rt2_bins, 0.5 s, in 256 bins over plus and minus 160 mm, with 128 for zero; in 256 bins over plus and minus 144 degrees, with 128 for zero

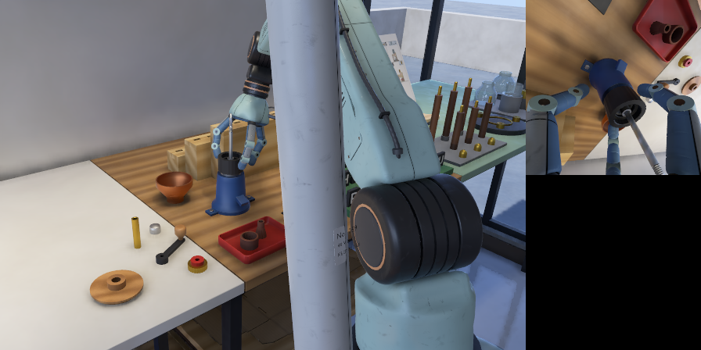R 517 -153 119, -3 34 -94, -7 94 34, 79, tips 0 -47 147, 41 24 147, -41 24 147. Base. Camera -306 468 552, 69 -59 -42, -64 -77 3

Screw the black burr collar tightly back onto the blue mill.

0 141 135 127 128 128 172 114 128 128 128 128 128 128 128 128 128 128 128 128
